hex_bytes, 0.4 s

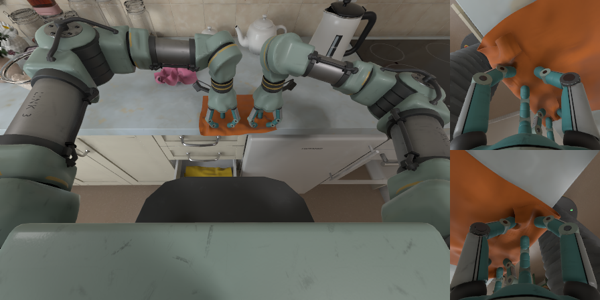R 130 460 382, 0 100 0, 3 0 -100, 36, tips 0 -26 146, 23 13 146, -23 13 146. L -8 460 380, 0 100 0, -2 0 100, 36, tips 0 26 147, 22 -13 147, -22 -13 147. Base. Head 0 60. Camera 1386, 0 87 50, 100 0 0

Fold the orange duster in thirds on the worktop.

7FC8537FC800800800BE18008008008008008008008008008067E6802800800800BEE800800800800800800800800800800800800800800
